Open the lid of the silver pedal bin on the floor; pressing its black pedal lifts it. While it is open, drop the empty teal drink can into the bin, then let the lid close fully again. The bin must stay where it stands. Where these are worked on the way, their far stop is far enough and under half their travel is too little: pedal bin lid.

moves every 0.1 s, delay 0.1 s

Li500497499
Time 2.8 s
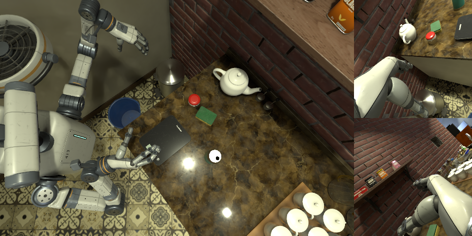C575 R468646270556492582578471444096t515488623i521606624m504606625r487607622l472604602e428714208 L447669372500600499401500512096t515512623i521394624m504394625r487393622l472396602e391678382

Li502490496
Li502492497
Li503492496
Li502493496
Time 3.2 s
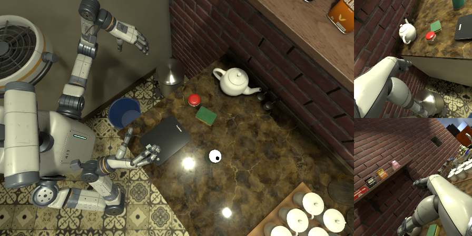C575 R468646270556492582578471444096t515488623i521606624m504606625r487607622l472604602e428714208 L447669372500600499401500512096t515512623i523386621m504394625r487393622l472396602e391678382

Li501492495
Li501490493
Li501489492
Li501488491
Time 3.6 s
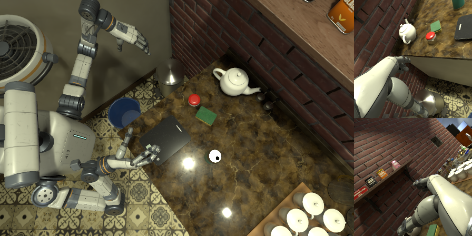C575 R468646270556492582578471444096t515488623i521606624m504606625r487607622l472604602e428714208 L447669372500600499401500512096t515512623i525374613m504394625r487393622l472396602e391678382

L500500500i501487489
Li501488489
Li501491490
Li501495494
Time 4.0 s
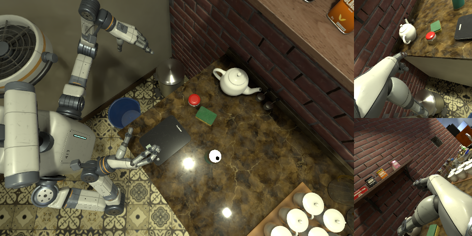C575 R468646270556492582578471444096t515488623i521606624m504606625r487607622l472604602e428714208 L447669372500600499401500512096t515512623i526359600m504394625r487393622l472396602e391678382

hold
R498497496500501500500e502494495 L503502497498500498500
R496492491500503500500e505485488 L507504493496499494500
R493488487500504500500e506481488 L513507489493498490500
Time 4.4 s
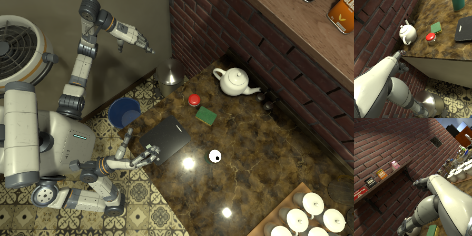C575 R467644268558492581577471443096t515488623i521606624m504606625r487607622l472604602e429712205 L448670371504600496401505511096t515512623i527357597m504394625r487393622l472396602e391680382

R492486485500505500500e506483492 L518510485491497487500
R493487487500504500500 L520512483490497486500
R495490489500503500500 L520512482489497485500
R497494493500502500500 L520512482489497484500
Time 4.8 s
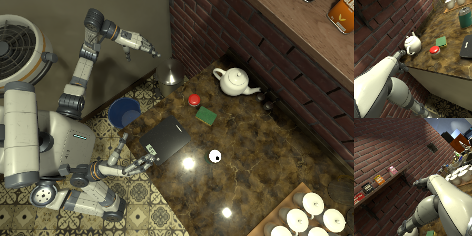C575 R465639262562492578573471438096t515488623i521606624m504606625r487607622l472604602e431706203 L457674363525595483403526504096t515512623i527357597m504394625r487393622l472396602e387691382

L521512482489497484500
L521512482489497484500
L521512482489497485500
L520513481489497485500
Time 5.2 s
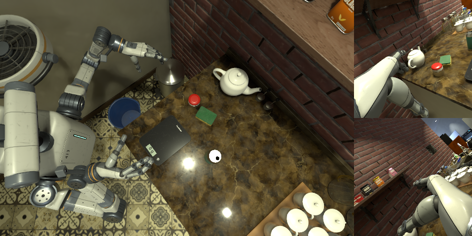C575 R464639261563492577573471438096t515488623i521606624m504606625r487607622l472604602e431705203 L468679355547583471412547494096t515512623i527357597m504394625r487393622l472396602e384704378

L520513481489497484500
L521513481489496484500
L521513481489496485500
L523514478489497485500
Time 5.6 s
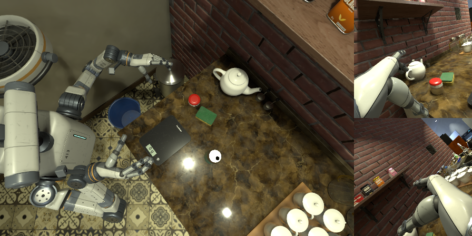C575 R464639261563492577573471438096t515488623i521606624m504606625r487607622l472604602e431705203 L478684347566565462426564480096t515512623i527357597m504394625r487393622l472396602e381716372

L526514475488497486500
L530512468489496491500
L533508461490496500500
L532503458492497508500
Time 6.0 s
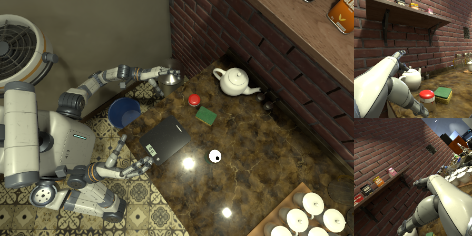C575 R464639262563492577573471438096t515488623i521606624m504606625r487607622l472604602e431705203 L491688333575550456435568466096t515512623i527357597m504394625r487393622l472396602e390726364

L530499461494497515500
L527497465496498518500
L525496467497498519500
L524497468497498520500
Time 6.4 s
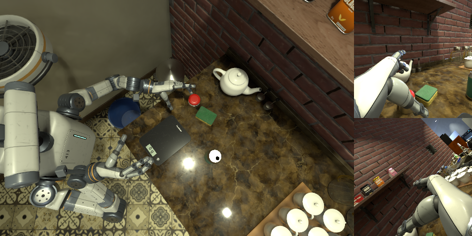C575 R464639261563492577573471438096t515488623i521606624m504606625r487607622l472604602e431705203 L503687316563562453422548460096t515512623i527357597m504394625r487393622l472396602e416720358

L524497469497498520500
L525497467497499519500
L525497464497499519500
L526496461496499518500
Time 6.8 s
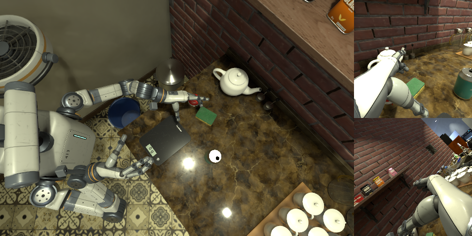C575 R464639262563492577573471438096t515488623i521606624m504606625r487607622l472604602e431705203 L513687302543575450412522457096t515512623i527357597m504394625r487393622l472396602e436708344

L527495460496498517500
L525494460496497513500
L522494460495497507500
L517495466495497502500
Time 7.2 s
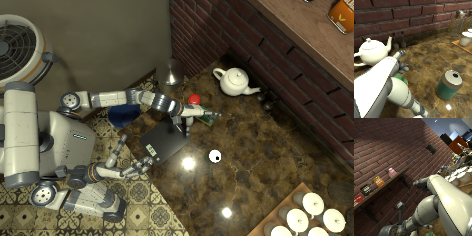C575 R464639261563492577573471438096t515488623i521606624m504606625r487607622l472604602e431705203 L523684284530579446412501453096t515512623i527357597m504394625r487393622l472396602e447696326

L513496474496497499500
L508497484
L504499494499499499500
hold
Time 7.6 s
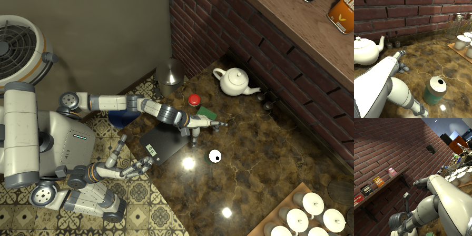C575 R464639261563492577573471438096t515488623i521606624m504606625r487607622l472604602e431705203 L527683276531577445413500451096t515512623i527357597m504394625r487393622l472396602e448693320

L500500500
hold
L501504496
L504509490
L507516482500499501500
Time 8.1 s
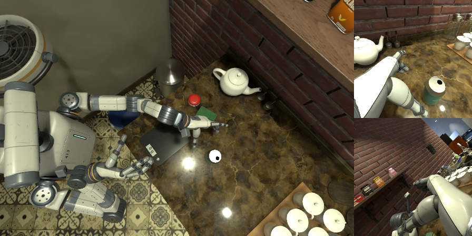C575 R464639261563492577573471438096t515488623i521606624m504606625r487607622l472604602e431705203 L528684274532577444413500451096t515512623i527357597m504394625r487393622l472396602e448694319

L510522476
L511526474
L512529475
L511527478
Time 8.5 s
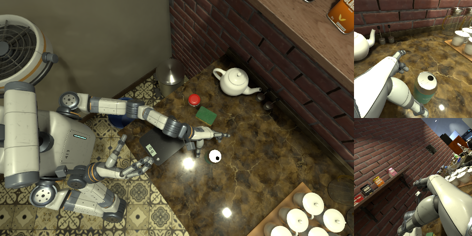C575 R465639261563492577573471438096t515488623i521606624m504606625r487607622l472604602e431705203 L533695264532577445413499450096t515512623i527357597m504394625r487393622l472396602e448695311

L509524481
L507518486
L505514490
L503508494
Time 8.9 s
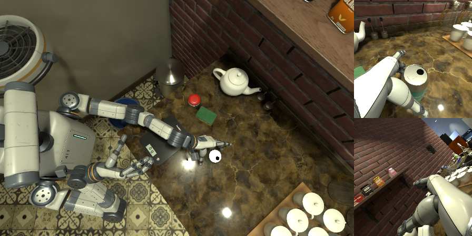C575 R464639261563492577573471438096t515488623i521606624m504606625r487607622l472604602e431705203 L536703257532577445413499450096t515512623i527357597m504394625r487393622l472396602e447696306

hold
L500500500
L500500500
Lt500499500m500501500r500501500
Lt501498500m500507501r500507502
Lt502486503m499507501r498507502
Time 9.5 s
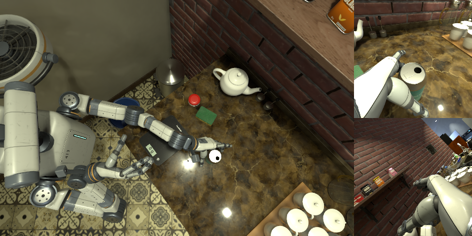C575 R464639261563492577573471438096t515488623i521606624m504606625r487607622l472604602e431705203 L537704257532577445414499450096t515511623i527357597m504396626r487395622l472396602e447696306

Lt501488503m498507501r497507502
Lt501488503m498504501r497507501
Lt501488502m499504501r497507501
Lt501488502m500504501r498507501
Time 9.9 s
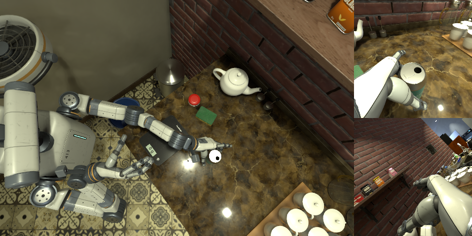C575 R464639261563492577573471438096t515488623i521606624m504606625r487607622l472604602e431705203 L537704257532577445414499450096t517496627i527357597m502403627r484405624l471396602e447696306

Lt501488501m500504501r499507501
Lt501488501m500504501r499507500
Lt502488500m500505501r500507500
Lt502488500m500505501r500507500
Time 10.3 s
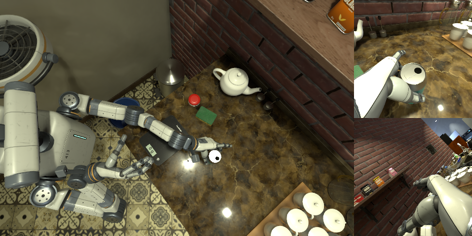C575 R464639261563492577573471438096t515488623i521606624m504606625r487607622l472604602e431705203 L537704257532577445414499450086t519483628i527357597m502407628r484412625l471396602e447696306

Lt501488499m500506500r500507500
Lt499487499
Lt497487499
L500492501t496487499
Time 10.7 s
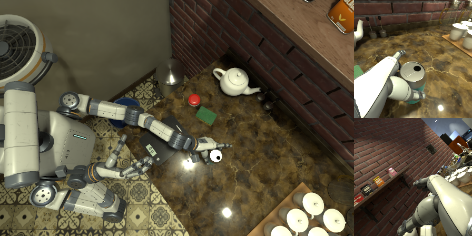C575 R464639261563492577573471438096t515488623i521606624m504606625r487607622l472604602e431705203 L537704257532577445414500450083t521479628i527357597m501407628r483413625l471396602e447696306

L499480503t496487499
L496466508
L493457516
L490459528501501499500
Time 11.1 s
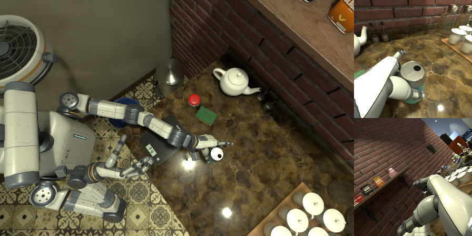C575 R464639261563492577573471438096t515488623i521606624m504606625r487607622l472604602e431705203 L535692260532577445414500450082t520479628i527357597m501407628r483413625l471396602e448691307

L487468538e503496529
L486479546502501500500
L486485550502501500500
L486489551502501499500
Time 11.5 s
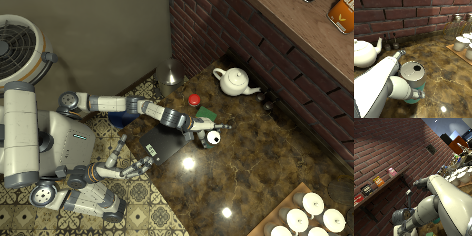C575 R464639261563492577573471438096t515488623i521606624m504606625r487607622l472604602e431705203 L529681279532578446413502451082t520479628i527357597m501406628r483413625l471396602e449691320

L486489552502501499500
L485489552502501499500
L485488551502501500500
L485489551502501500500
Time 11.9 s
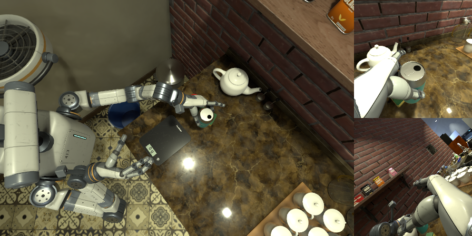C575 R464639261563492577573471438096t515488623i521606624m504606625r487607622l472604602e431705203 L522676301533579448412505452082t520479628i527357597m501406628r483413625l471396602e445693335

L485488551502501499500
L486489551502501499500
L486489551502502499500
L485489551e486493529
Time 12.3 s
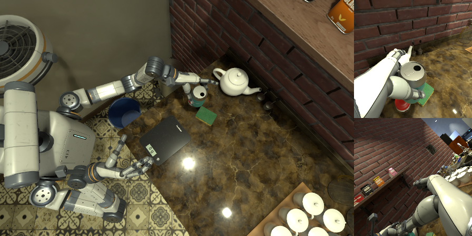C575 R464639261563492577573471438096t515488623i521606624m504606625r487607622l472604602e431705203 L515671324533580450411508454082t520479628i527357597m501406628r483413625l471396602e440692347

L485488551502501500500
L485490552503500500500
L484493552503500500500
L481503549503499500500
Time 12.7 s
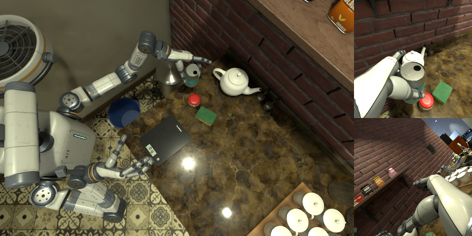C575 R464639261563492577573471438096t515488623i521606624m504606625r487607622l472604602e431705203 L508667346533581452411509455082t520479628i527357597m501406628r483413625l471396602e434688358

L479515544505498501500
L478526538506497502500
L477534533506496503500
L477538528507496503500
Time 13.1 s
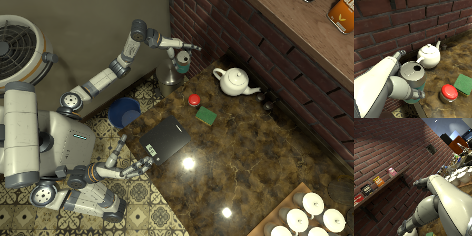C575 R464639262563492577573471438096t515488623i521606624m504606625r487607622l472604602e431705203 L498678363533585460413511452082t520479628i527357597m501406628r483413625l471396602e423695367

L477540527507495503500
L478540527507495503500
L478540528507496504500
L478541528507496504500
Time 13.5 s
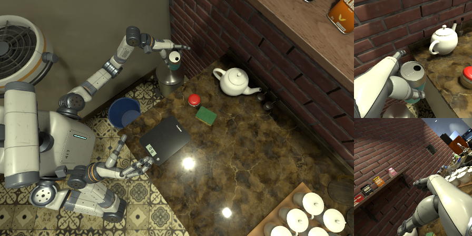C575 R464639261563492577573471438096t515488623i521606624m504606625r487607622l472604602e431705203 L488695375532590471416513448082t520479628i527357597m501406628r483413625l471396602e409706371

L477541527506495504500
L477541527506495504500
L476541527507495504500
L474540525507496503500
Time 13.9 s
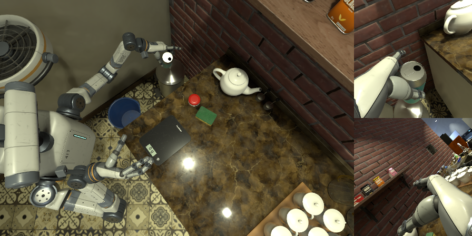C575 R465639261563492577573471438096t515488623i521606624m504606625r487607622l472604602e431705203 L478713387529594482419514443082t520479628i527357597m501406628r483413625l471396602e399718368

L470540522506496503500
L467539519505496503500
L464537515505497503500
L462536513505497502500
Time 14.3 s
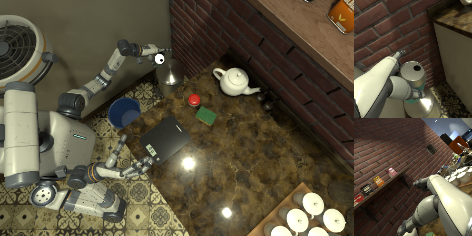C575 R465639262563492577573471438096t515488623i521606624m504606625r487607622l472604602e431705203 L464730396526596491422516439082t520479628i527357597m501406628r483413625l471396602e386730361

L461535512504497502500
L460536512504497503500
L461535512504497503500
L461536512504497502500
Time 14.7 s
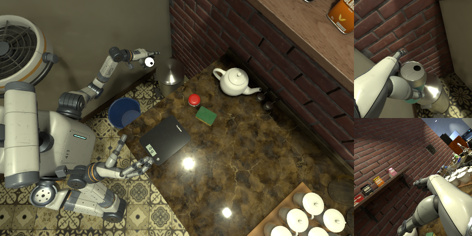C575 R465639261563492577573471438096t515488623i521606624m504606625r487607622l472604602e431705203 L447745401524597498425517437082t520479628i527357597m501406628r483413625l471396602e372737351

L461536512504498502500
L461536512504497502500
L460536512504497502500
L463534511504497503500
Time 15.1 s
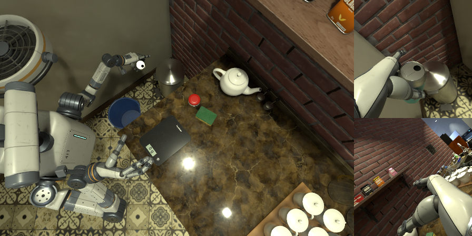C575 R465639261563492577573471438096t515488623i521606624m504606625r487607622l472604602e431705203 L429761406521598505427519435082t520479628i527357597m501406628r483413625l471396602e361739340

L467530510503498502500
L472525508503498502500
L478519506502498501500
L486512504501499501500e498501493
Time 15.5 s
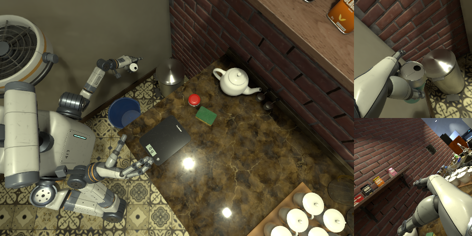C575 R464639261563492577573471438096t515488623i521606624m504606625r487607622l472604602e431705203 L418771410519598509428520433082t520479628i527357597m501406628r483413625l471396602e356739335

L494505502e501501497
hold
hold
L501500500
hold
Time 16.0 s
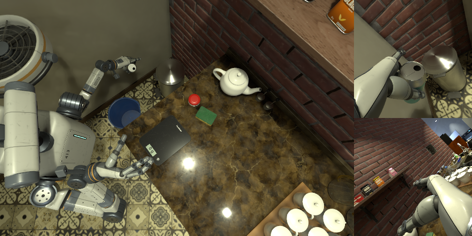C575 R464639261563492577573471438096t515488623i521606624m504606625r487607622l472604602e431705203 L415773410518598510429520433082t520479628i527357597m501406628r483413625l471396602e356739334

hold
L501500500
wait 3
R500502500 L500502500
R500507500e500506499 L500507500e500507499
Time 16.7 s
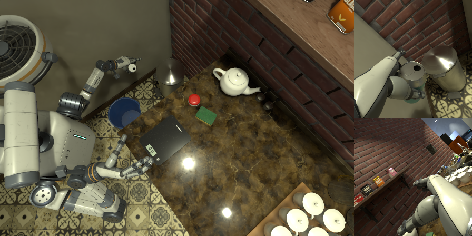C575 R464639261563492577573471438096t515488623i521606624m504606625r487607622l472604602e431705203 L416773411518598510429520433082t520479628i527357597m501406628r483413625l471396602e356739334

R500513500e501513499 L500514500e500515500
R500519500e501519500 L500520500e500520500
R500524500e498524500 L500524500e500521499
R500525500e498525499 L500524500e500521499
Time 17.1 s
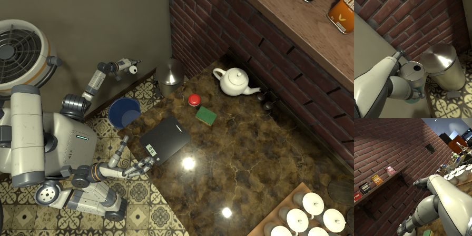C575 R464645261563492577573471438096t515488623i521606624m504606625r487607622l472604602e431710203 L416780410518598510429520433082t520479628i527357597m501406628r483413625l471396602e356745334

R500524500e499523499 L500523500e500521499
R500521500e500521500 L500521500e500521499
R500520500e500521501 L500521500e500521499
R500520500e500520501 L500520500e500521500
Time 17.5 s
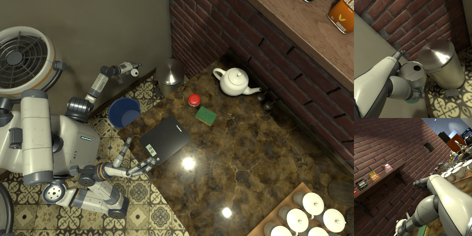C575 R464657262563492577573471438096t515488623i521606624m504606625r487607622l472604602e430723203 L416791410518598510429520433082t520479628i527357597m501406628r483413625l471396602e356756334

R500520500e501520500 L500520500e499521500
R500520500e501520500 L500520500e499521500
R500522500e500521500 L500522500e500521499
R500522500e500521500 L500521500e500521499
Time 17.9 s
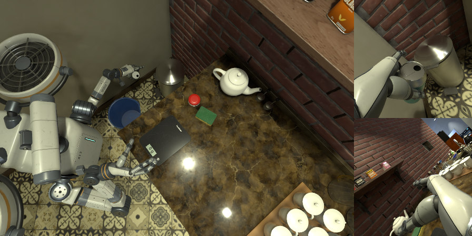C575 R464666262563492577573471438096t515488623i521606624m504606625r487607622l472604602e430732203 L416800410518598510429520433082t520479628i527357597m501406628r483413625l471396602e356765334

R500520500e500520500 L500520500e500521500
R500517500e502517501 L500517500e499520500
R500511500e504511502 L500511500e499517501
hold
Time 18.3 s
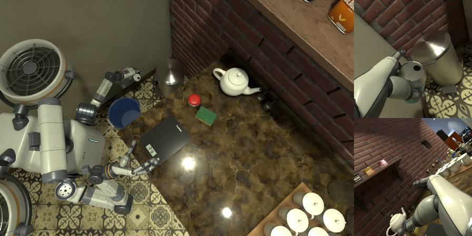C575 R464673262563492577573471438096t515488623i521606624m504606625r487607622l472604602e431739203 L416808410518598510429520433082t520479628i527357597m501406628r483413625l471396602e356774334

hold
hold
hold
L500501500
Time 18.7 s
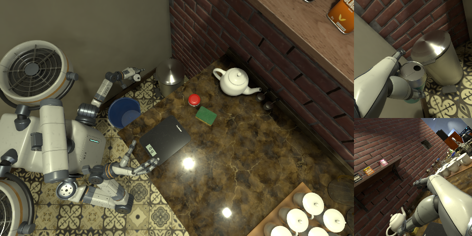C575 R464673262563492577573471438096t515488623i521606624m504606625r487607622l472604602e431739203 L416808410518598510429520433082t520479628i527357597m501406628r483413625l471396602e356774334

L500503500
L503513500
L506524500
L508537500501501500500
L509545500501502500500
